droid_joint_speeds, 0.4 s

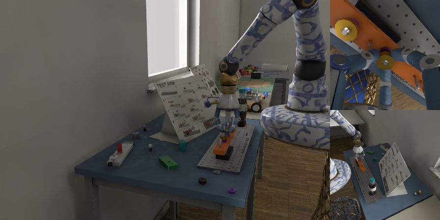R joints -83 40 -60 132 58 42 56, 344 177 105, -1 0 -100, 23 -97 0, 20, tips 0 -17 146, 16 9 146, -16 10 147. Torso joints 583. Base. Camera 154 1239 445, 38 -89 -24, -92 -39 -2

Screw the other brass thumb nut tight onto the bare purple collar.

[-0.23, 0.35, -0.35, 0.01, 0.36, 0.33, 1.95, 0.96, 0.000, 0.000, 0.000, 0.000, 0.000, 0.000, 0.000, 0.000, 0.000, 0.002, 0.000, 0.000, 0.000]
